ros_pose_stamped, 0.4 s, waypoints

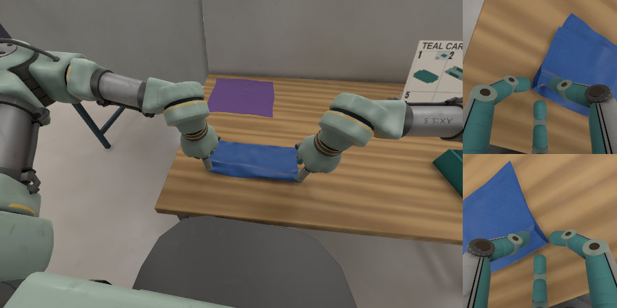R 442 -148 859, 30 0 -96, -83 -50 -26, 31, tips 0 -23 147, 20 11 147, -20 12 147. L 441 139 859, 29 0 -96, 82 -52 25, 29, tips 0 23 147, 20 -11 146, -20 -11 146. Base. Head 9 49. Camera 103 12 1278, 65 10 -75, 15 -99 0
right_pose: {position: {x: 0.4421, y: -0.1483, z: 0.8589}, orientation: {x: -0.855, y: 0.496, z: -0.130, w: 0.074}}
right_gripper: {position: 0.0305}
right_thumb: {thumb_x: 0.0000, thumb_y: -0.0231, thumb_z: 0.1467}
right_index: {index_x: 0.0201, index_y: 0.0113, index_z: 0.1466}
right_middle: {middle_x: -0.0205, middle_y: 0.0119, middle_z: 0.1469}
left_pose: {position: {x: 0.4414, y: 0.1393, z: 0.8595}, orientation: {x: 0.862, y: 0.485, z: 0.129, w: 0.070}}
left_gripper: {position: 0.0294}
left_thumb: {thumb_x: 0.0000, thumb_y: 0.0229, thumb_z: 0.1467}
left_index: {index_x: 0.0198, index_y: -0.0110, index_z: 0.1462}
left_middle: {middle_x: -0.0196, middle_y: -0.0111, middle_z: 0.1464}
base: {forward: 0.0000, left: 0.0000, turn_left: 0.000}
head: {pan: 0.149, tilt: 0.849}

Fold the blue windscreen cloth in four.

right_pose: {position: {x: 0.4338, y: -0.1343, z: 0.8977}, orientation: {x: -0.740, y: 0.672, z: -0.015, w: 0.011}}
right_gripper: {position: 0.0303}
right_thumb: {thumb_x: 0.0000, thumb_y: -0.0232, thumb_z: 0.1470}
right_index: {index_x: 0.0206, index_y: 0.0120, index_z: 0.1468}
right_middle: {middle_x: -0.0204, middle_y: 0.0117, middle_z: 0.1469}
left_pose: {position: {x: 0.4989, y: 0.1293, z: 0.8991}, orientation: {x: 0.953, y: 0.304, z: 0.019, w: 0.008}}
left_gripper: {position: 0.0295}
left_thumb: {thumb_x: 0.0000, thumb_y: 0.0231, thumb_z: 0.1461}
left_index: {index_x: 0.0204, index_y: -0.0115, index_z: 0.1459}
left_middle: {middle_x: -0.0199, middle_y: -0.0114, middle_z: 0.1465}
base: {forward: 0.0000, left: 0.0001, turn_left: 0.000}
head: {pan: 0.152, tilt: 0.850}
